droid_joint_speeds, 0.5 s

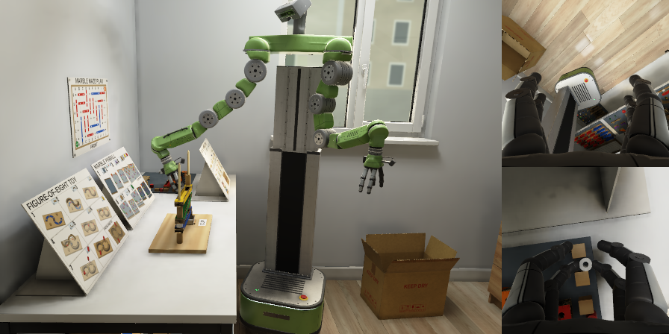R joints 78 35 5 27 40 -117 -50, 166 -568 795, -8 46 -88, 98 19 0, 36, tips 18 -26 147, 18 26 146, -18 16 149, -18 -16 149. L joints 50 -28 29 110 123 143 -131, 246 396 921, 0 0 -100, 91 -41 0, 126, tips 18 74 147, 18 -74 147, -18 -74 147, -18 74 147. Torso joints 828. Base. Camera 1919 273 1350, -94 -25 -22, -26 96 4

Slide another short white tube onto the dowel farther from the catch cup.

[-0.05, -0.47, 0.58, 0.21, 0.35, -0.50, 0.42, 0.71, 0.000, 0.000, 0.000, 0.000, 0.000, 0.000, 0.000, 0.000, 0.000, 0.000, 0.000, 0.000, 0.00, 0.01, 0.00, -0.01, 0.00, 0.00, 0.00, 0.00, 0.000, 0.000, 0.000, 0.000, 0.000, 0.000, 0.000, 0.000, 0.000, 0.000, 0.000, 0.000, 0.000, 0.000, 0.000, 0.000]
